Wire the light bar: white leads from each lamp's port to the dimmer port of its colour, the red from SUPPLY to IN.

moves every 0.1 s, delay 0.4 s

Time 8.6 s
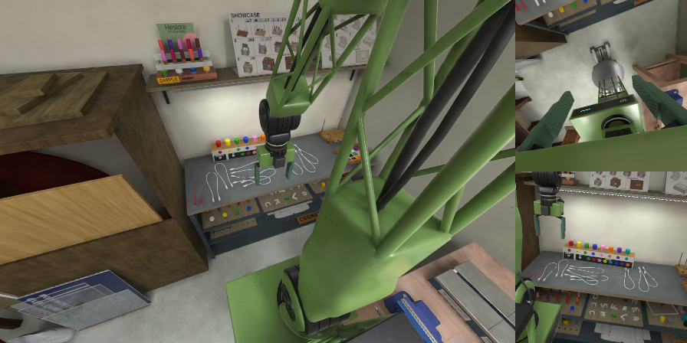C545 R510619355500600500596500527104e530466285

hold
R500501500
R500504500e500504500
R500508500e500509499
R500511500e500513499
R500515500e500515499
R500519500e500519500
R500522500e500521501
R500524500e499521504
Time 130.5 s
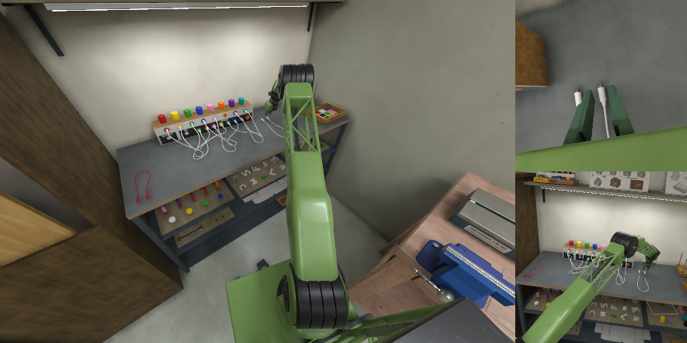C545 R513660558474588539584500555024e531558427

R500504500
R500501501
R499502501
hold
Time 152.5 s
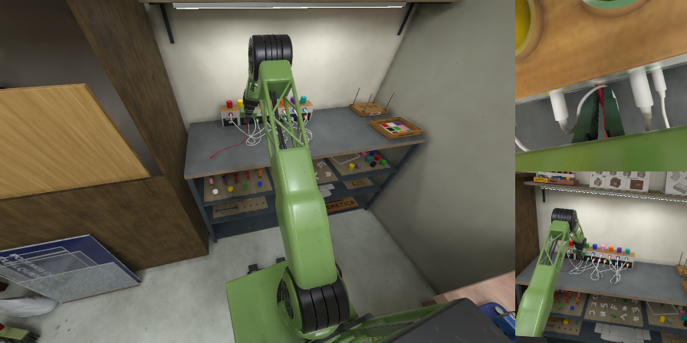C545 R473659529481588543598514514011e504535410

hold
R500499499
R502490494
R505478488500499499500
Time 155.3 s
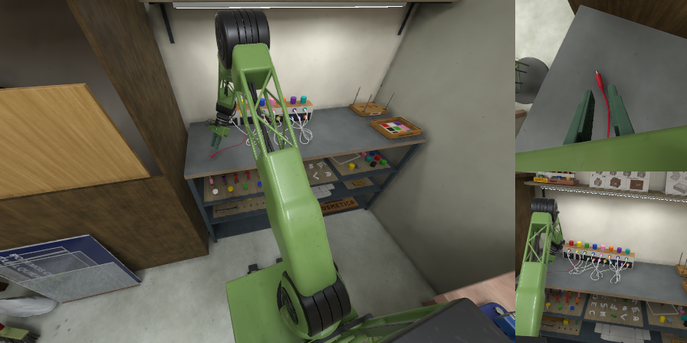C545 R429656443467585459420499561024e482523392

hold
hold
hold
R501507501
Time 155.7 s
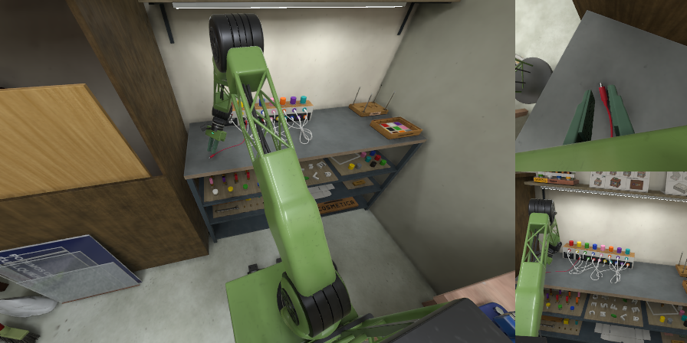C545 R428658440468584457420500560024e481524393

R502515501500499500500
R502518502
R501514501500500500476
R500509500
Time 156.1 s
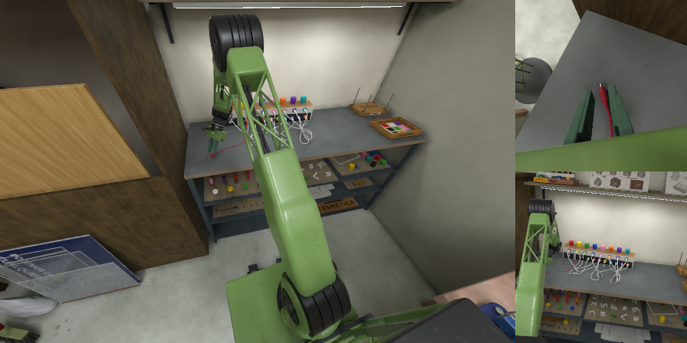C545 R427659440467584457420500560024e481524393

R500505500
hold
hold
R500486502502500501500
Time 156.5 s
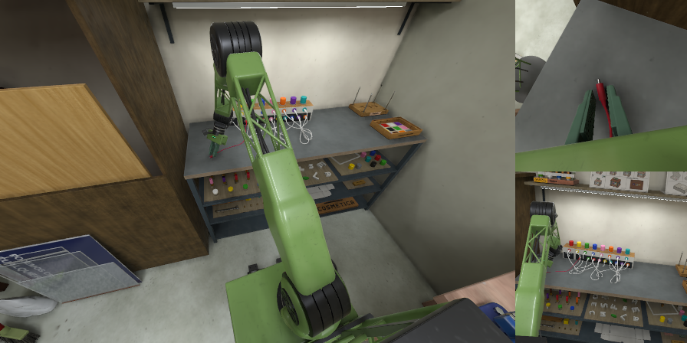C545 R428666440468584456419500559012e480528396

R501471508505502502500
R503463521509512503500
R504466535513523505500
R505472538514530505500
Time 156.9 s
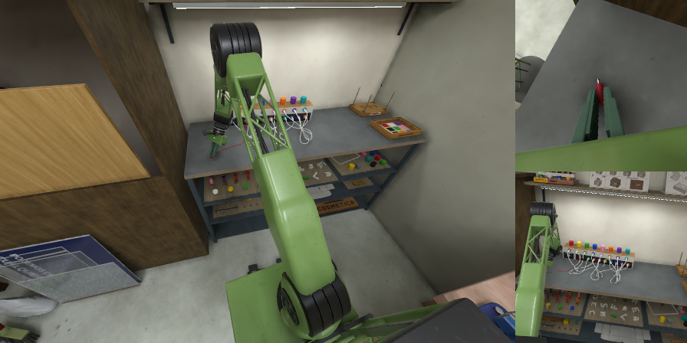C545 R428664441467584457419499559011e481527395

R505480536513533504500
R505487537512535504500
R507488537512535503500
R507488537511535501500
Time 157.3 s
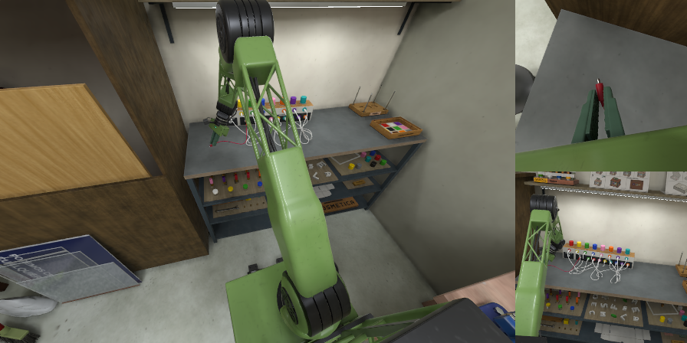C545 R429649454453587484441483579011e489514386

R507489538511536500500
R508491538510536500500
R510492537509535500500
R508494532508530500500
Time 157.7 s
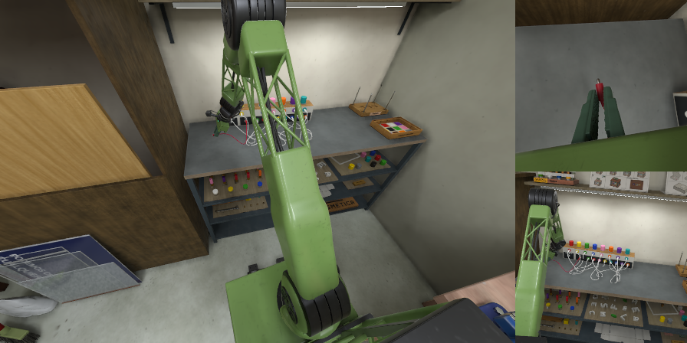C545 R432643470452584524488466593011e492508379

R506498526506525499500
R506499522505522499500
R507501525504524499500
R509505531505531499500
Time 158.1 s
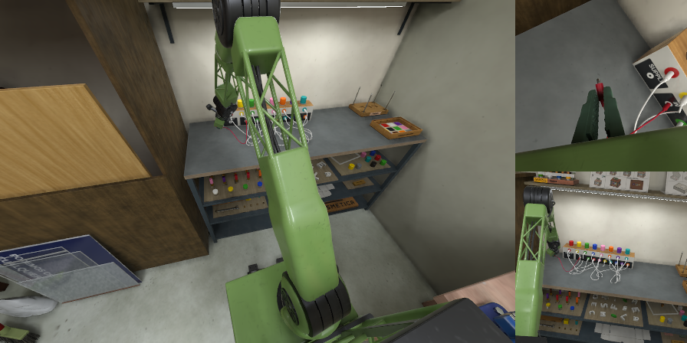C545 R436640484469579552530456585011e489507377

R511513534505535499500
R512519532504536498500
R514525534503534499500
R514532540503529500500
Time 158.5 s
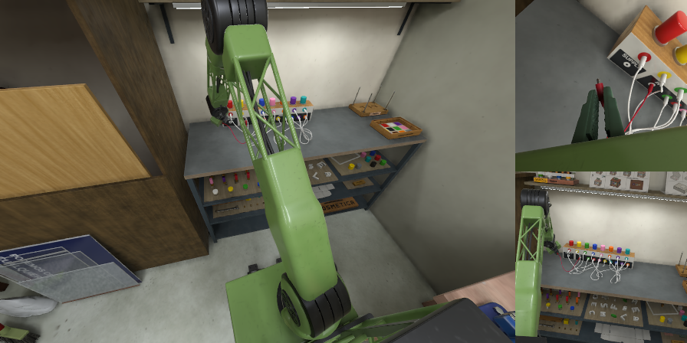C545 R439640495492575565558450565011e482511379

R514532539503520500500
R511524530502510500500
R506513518
R502507508501500500500
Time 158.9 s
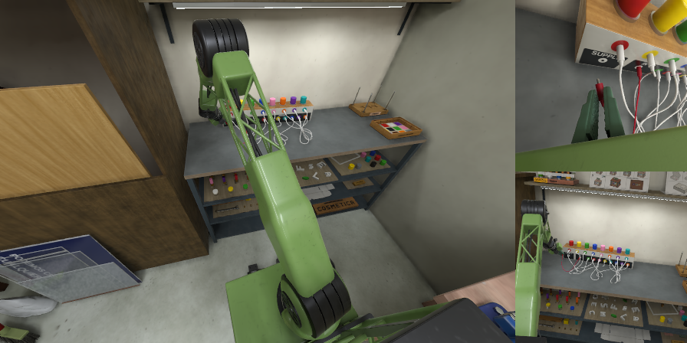C545 R446651513530572563582447521011e469532394

R500503503
hold
hold
hold
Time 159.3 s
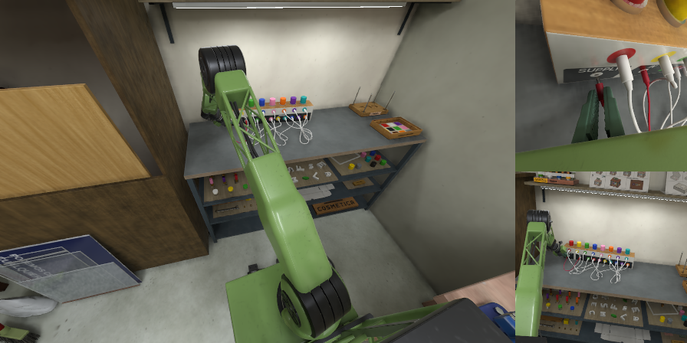C545 R449658522536571561584447513011e468541401

hold
R500500502
R499499504
R499499505
R499500507
R499500510
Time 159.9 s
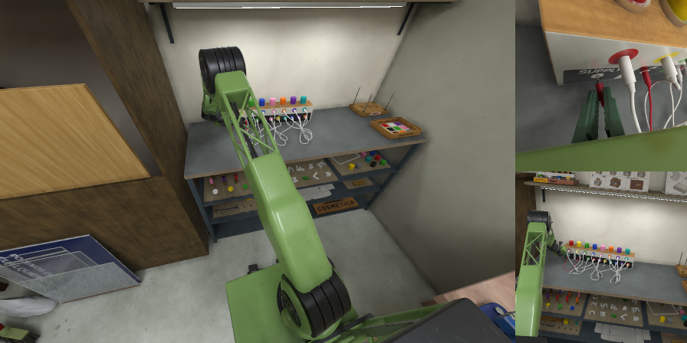C545 R449658522535570562584447513011e468542402

R498500512
R499501511
hold
hold
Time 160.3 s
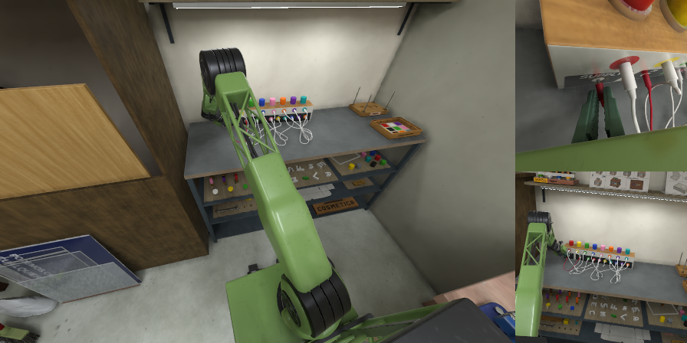C545 R449658524536571561584447513011e468544404

R500501503
R500501500502499500513
R501501499
hold
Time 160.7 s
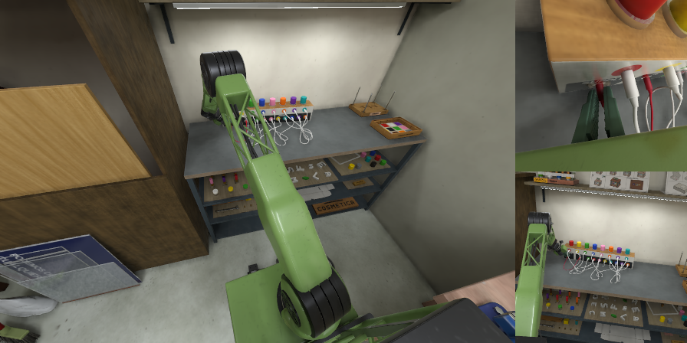C545 R448658526536571560584447513011e467545404

R500500500
R498498499
R494491496500499500500
R490482491500498500500
